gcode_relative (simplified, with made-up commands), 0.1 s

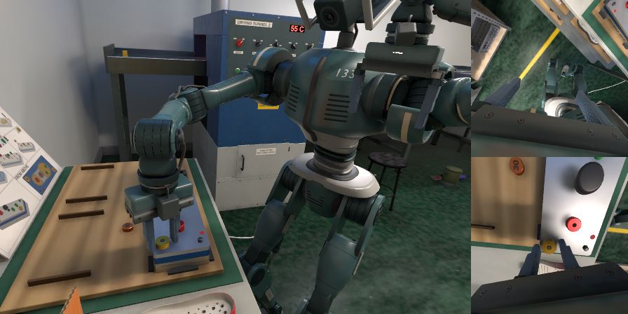R 564 -32 81, -1 0 -100, -99 13 1, 36. L 215 193 334, 0 0 -100, 0 -100 0, 110. Base. Camera 772 347 444, -66 -63 -40, -71 70 6

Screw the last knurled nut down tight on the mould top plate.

T1 G91 G1 X0.1 Y-0.2 Z-0.4 A-0.2 B-0.2 C13.2 S36.2
